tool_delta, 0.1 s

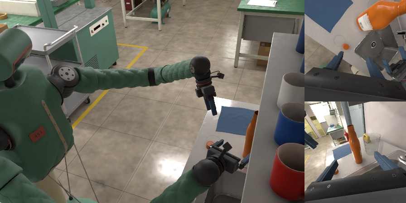R 264 817 746, 65 26 71, 74 -2 -67, 110. L 210 791 964, 23 91 -33, 13 -37 -92, 70. Camera 1006, -4 60 80, 100 7 0

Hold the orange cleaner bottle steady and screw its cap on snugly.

R483508553505497500500 L491490559515494487500
